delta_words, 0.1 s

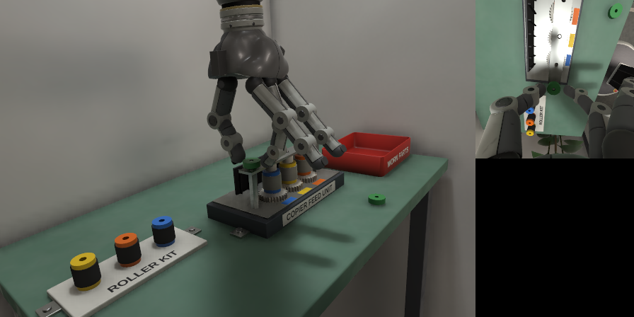R 8 153 523, 0 100 0, 78 0 -63, 33, tips 0 -29 176, 30 123 159, 0 27 179, -30 124 157. Camera 276, -3 30 96, 100 9 0

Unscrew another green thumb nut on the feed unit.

R right 0 cw 28 tipright 1 open 1t500500500i500502498m500500500r500500500
